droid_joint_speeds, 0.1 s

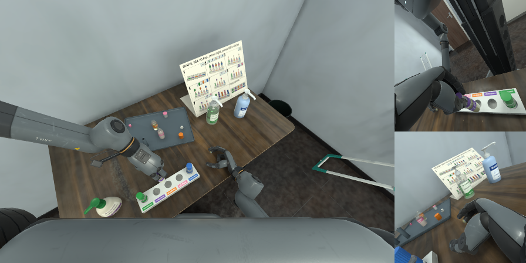R joints -22 18 -29 87 -38 16 114, 421 -63 39, 24 89 -40, 97 -26 1, 54, tips 17 12 123, 27 82 125, 6 82 124, -13 40 66. L joints 98 76 -147 124 -26 28 52, 299 156 165, 2 -5 -100, 48 88 -4, 11, tips 17 -34 123, 24 -58 124, 6 -65 124, -14 -43 56. Torso joints 735. Base. Head 0 57. Camera 120 0 727, 55 0 -84, 0 -100 0

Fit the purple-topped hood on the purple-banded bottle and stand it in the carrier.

[0.01, 0.00, 0.00, -0.01, 0.01, 0.00, 0.01, 0.44, 0.000, 0.000, 0.000, 0.000, 0.000, 0.000, 0.000, 0.000, 0.000, 0.000, 0.000, 0.000, -0.21, 0.19, 0.16, -0.02, -0.55, 0.36, -0.06, 1.00, 0.000, 0.000, 0.000, 0.000, 0.000, 0.000, 0.000, 0.000, 0.000, 0.000, 0.000, 0.000, 0.000, 0.000, 0.000, 0.00, 0.00, 0.00]
